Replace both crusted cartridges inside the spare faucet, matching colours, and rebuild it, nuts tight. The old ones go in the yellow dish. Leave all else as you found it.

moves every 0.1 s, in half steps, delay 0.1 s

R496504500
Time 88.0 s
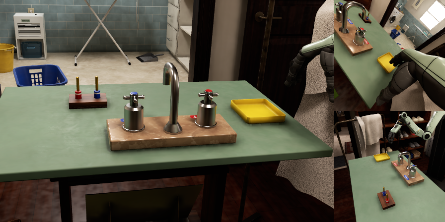C523 R600583494499600501445499583115t519487648i527625649m505626650r484626645e601577399

Rm500498500
Ri497500500m500477498r500488501
Ri495500500m500448482r500451492
Ri493500499m502436455r501430465
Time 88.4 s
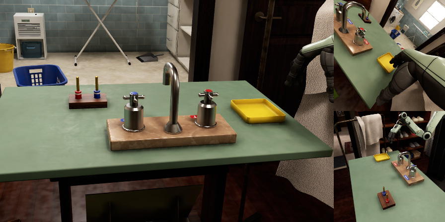C523 R600583494499600501445498583106t519487648i525625649m505599646r484607646e601577399

Rm503453450r503440438
Rm502480464r502472445
hold
Rm500498492r501500491
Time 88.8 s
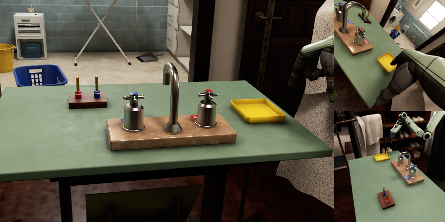C523 R600583494499600501445498583081t520487647i520621650m508553595r486549582e601577399

Ri500501500m500499494
R467500501499494498500t500503501i500497500r500500499
R425496501499486498500t500507501i500494500
R399494503499484498500t500510501i500491500
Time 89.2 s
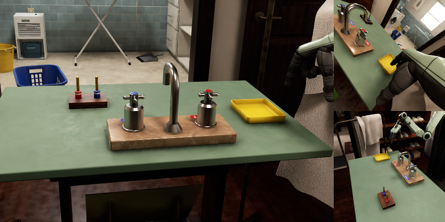C523 R592582494499600501441499580075t520490648i520617650m508552590r487548580e599576400

R393494504499482498500t500511500i500490500
R393494504500482500500t500510500i500490500
R395494505500482500500t500510500i500489500
R397494504500482500500t500511500i500489500
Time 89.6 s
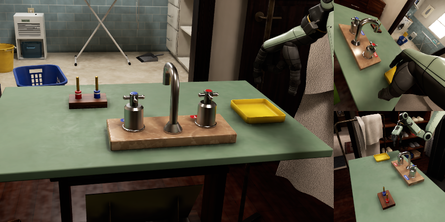C523 R570580495500600500430500572055t520503649i520604650m508552589r487549580e591575404

R394494503500482500500t500511500i500489500
R393494504500482500500t500511500i500489500
R395494505498482501500t500510500i500489500
R397494504498482501500t500510500i500490500
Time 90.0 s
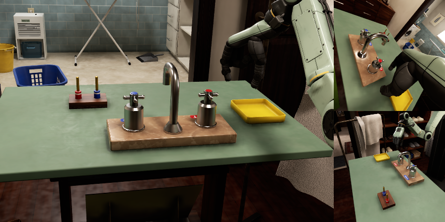C523 R547578496501600500421501561035t520517649i520590650m508552589r487549580e582571410

R397494504501482502500t500510500i500495500
R423498502501486502500t500505500i500499500
R467502501t500505499i500491498m500501499r500500498
R494502501t500499500i500498500m500501500r500500499
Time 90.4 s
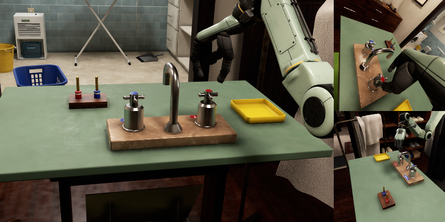C523 R531577497500600500415501553023t520526649i520584650m508552589r487549580e575568414

R500502500t500502500
Rt500504500i500498500
Rt501514497i502487497m500500497r500500497
Rt500502500i499500500m500500501r500500501
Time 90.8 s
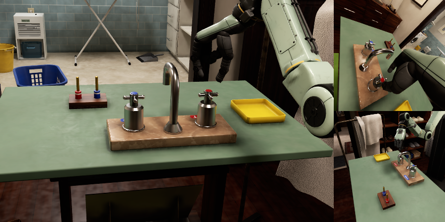C523 R531577497500600500415500553015t520531648i521578649m508553588r487549578e576568413

R495506498i499505501
R493508499
hold
hold
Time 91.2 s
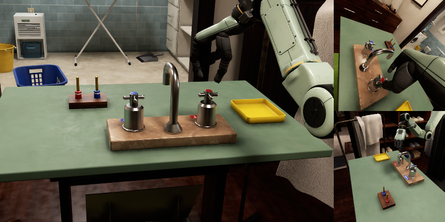C523 R531577497500600500415500553019t520530648i520583650m508553590r487549580e576568413

R497508499
R500530500499498498500
R503552501t500502500i500498500
R503560501500498500500
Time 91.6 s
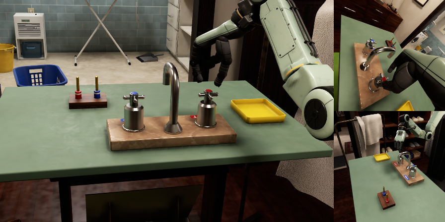C523 R532583497500600499415501552019t520530649i520583650m508553590r487549580e577570411

R499558498t500506499i500494499m500500498r500500498
R497538499t500502500i500497500m500499500r500499500
R496520497t500504500i501495500m500500501r500500501
Rm500500501r500500501
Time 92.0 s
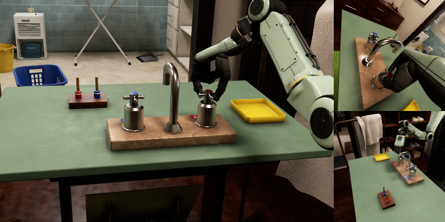C523 R532591497500600499415500552012t520534648i521578650m508552589r487548580e578572408

R496504500t499503500i500495500
Rt500503500i500496500
Rt500503500i500495500
Rt500501500i500498500
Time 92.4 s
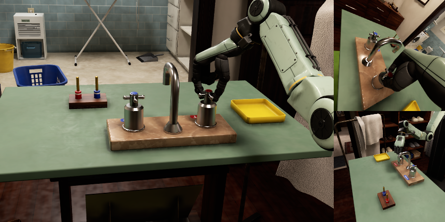C523 R532591497500600500415500552008t519536649i521574651m508552590r487548580e578572408

Rt501504499i501495498m500500498r500500498
Rt501508498i502492497m500499496r500500496
Rt501509497i502491497
R497498499t501510497i501490497m500500496r500500496
R496472497m500500496r500500497
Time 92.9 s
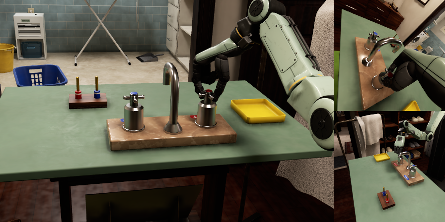C523 R532591497500600499415500552006t520538648i522573650m508552586r487548576e578572408

R496446504m500500496r500500497
R493450535m500500496r500501497
R491468567
R488490588m500500496r500501497
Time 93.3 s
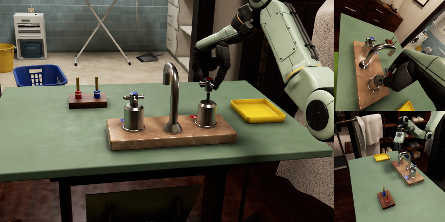C523 R531581502500600500415500552006t520538648i521573650m508552581r487549572e576566418

R488510597
R489536586m500500497r500501497
R492558564
R494576541m500501498r500501498
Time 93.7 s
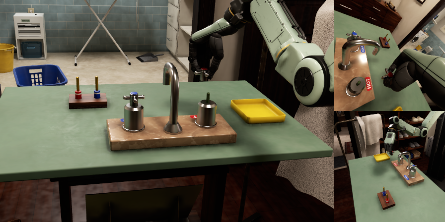C523 R529585522500600498414501552006t520538648i521573650m508552577r487550569e574556430

R495582525
R496584515
R499580507
R498578501
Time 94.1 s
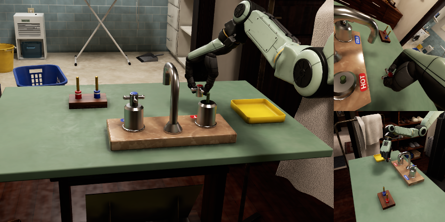C523 R529602528500600498414501552006t520538648i521573650m508553576r487551568e574555431

R496572497
R498550496
R498526496502500499500t500506498i501493498m500501500r500501500
R498512496t500502500i500498500m500501500r500501500
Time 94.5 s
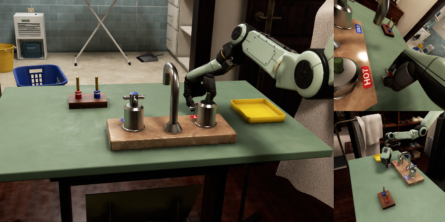C523 R529615528500600499415500552006t520538648i521573650m508553576r487551568e574556430

R497508495t500499500i500501500m500499500r500499500
Rm500499500r500499500
Ri500501500
Rt501499500i500501500
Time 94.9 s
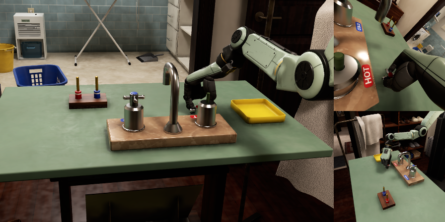C523 R529616528500600500415500552009t519536648i521575650m508553576r487551568e574556430

Rt500497500i499503500
Rt500493500i499508500m500500502r500499503
Ri499507500m500499508r500499506
Rt500496500m500501507r500499506
Rm500500505r500499507
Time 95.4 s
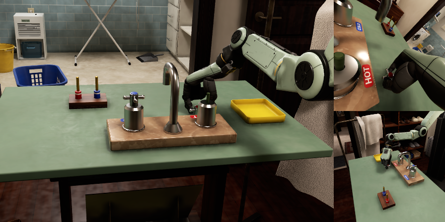C523 R529616528500600500415500552018t519530648i520582650m508552581r487549572e574556430

R498500496m500500503r500499506
R500500496m500500503r500499505
hold
Rm500500503r500500501
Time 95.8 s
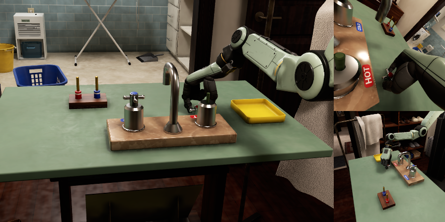C523 R529616528500600500415500552020t519529648i520583650m508552585r487548579e575556429

Rm500500503
hold
R496484497t500496501i499504500m500500502
R497456499t500493501i499508500
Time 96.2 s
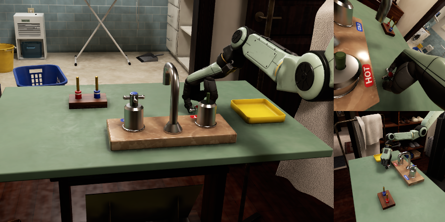C523 R529614528500600500415500552021t519528648i520584650m508552588r487548579e575556429

R497436495t500490500i499510500
R497430490t500489500i500511500
R499430480t500491500i500508500
R500430469
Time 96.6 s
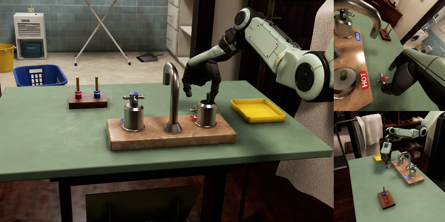C523 R530598526500600500415500552039t519516649i519597650m508552589r487548579e575557429

R500442460499510498500
R500458455499528498500
R501468453497540499500
R500474446497550499500
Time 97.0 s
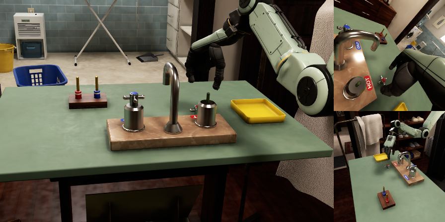C523 R531587517500600500426499567042t519514649i519598650m508552589r487548579e574564420

R501480439499558498500
R502484428499564498500
R503486416499568498500
R501494430499554498500
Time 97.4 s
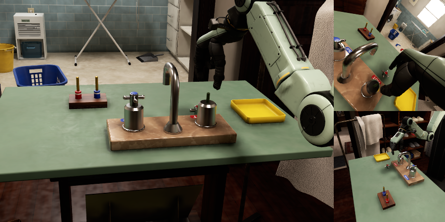C523 R532581501499600501466499594042t519514649i519598650m508552589r487548579e572572405

R497502466499526498500
hold
hold
hold
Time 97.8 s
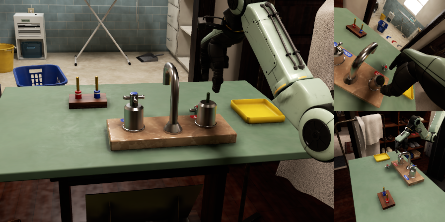C523 R533581497499600501477499597042t519514649i519598650m508552589r487548579e572574401

hold
hold
R493504499
R493506499497500499500
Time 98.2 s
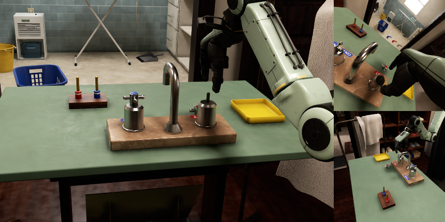C523 R532581497500600501476499597042t519514649i519598650m508552589r487548579e572573401

hold
R496504500
hold
R496506500
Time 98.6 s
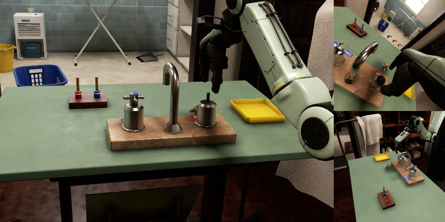C523 R532581497500600500476500597042t519514649i519598650m508552589r487548579e571573402

R496524500
R497544499
R497552499
R497552499t500505500i500498500
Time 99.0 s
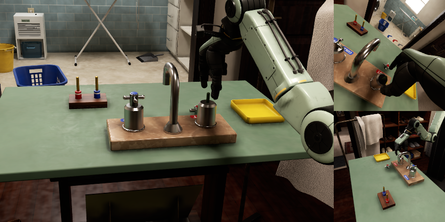C523 R532589497500600499476501597042t519514649i519598650m508552589r487548579e573575399

R496550500t500503500i501500500
R496550500t501507500i501496500
R497534499t500502500i500499500
R497518499t500504500i500495500
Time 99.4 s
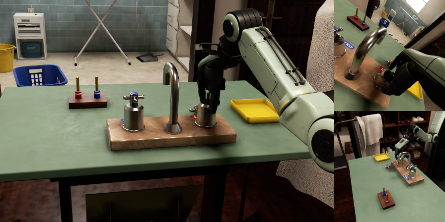C523 R532598497500600499476501597035t520520649i520596650m508552589r487548579e575576396

Rt500504500i500495500
Ri500495500
Rt500504500i500495500
Rt500501500i500498500
Rt501507499i501493499m500500499r500500499
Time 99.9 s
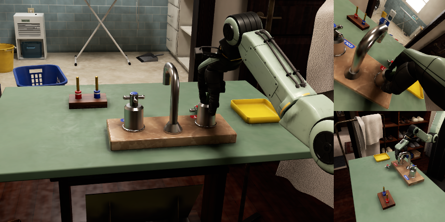C523 R532598497500600500476500597030t519523649i520591650m508552589r487548579e575577395

Rt501513498i501487498m500500496r500500496
Rt501515497i502485497
Rm500500496r500500496
Rt501516497i502484497m500500496r500500497
Rm500500496r500500497
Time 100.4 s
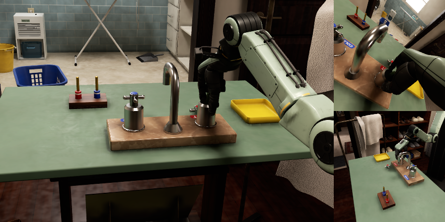C523 R532599497500600500476500597028t519524649i520589650m508552584r487548574e575577395

Rm500500496r500501497
R498502501m500500496r500501497
hold
Rm500500497r500501497
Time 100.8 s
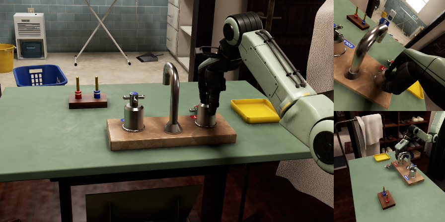C523 R532598497500600500476500597028t519524649i519589650m508552579r487549571e575577395

hold
Rm500501498r500501498
R496488500
R496460500m500501499r500502499
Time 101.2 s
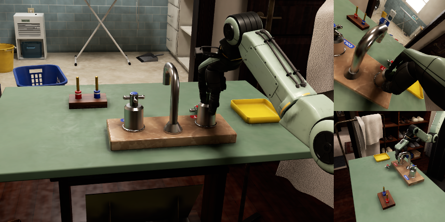C523 R532597497500600500476500597028t519524649i519589650m508553576r487550568e575576396

R496440500
R496436500
R495436498
R496436500
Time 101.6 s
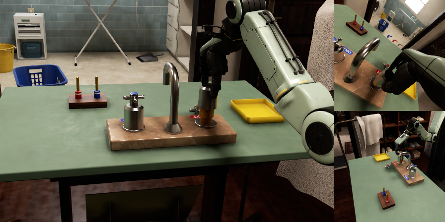C523 R532583497500600500477500597028t519524649i519589650m508554576r487552568e572574401

R512450496499504498500
R540470491499514498500
R566494485500522500500
R583516483500528500500
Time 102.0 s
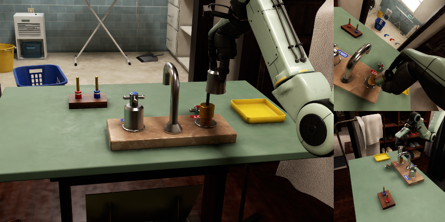C523 R541575495500600500486500599028t519524649i519589650m508554576r487552568e573573402

R587534482499532498500
R581544482499534498500
R566554485499530498500
R550566489499520498500
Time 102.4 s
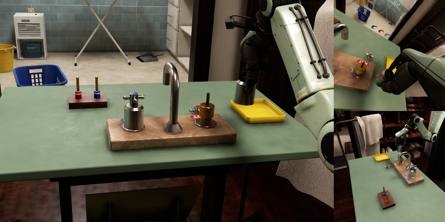C523 R560583492499600500510500600028t519524649i519589650m508554576r487552568e581578393

R536572491499510498500
R523574493
R511574495
R501572497
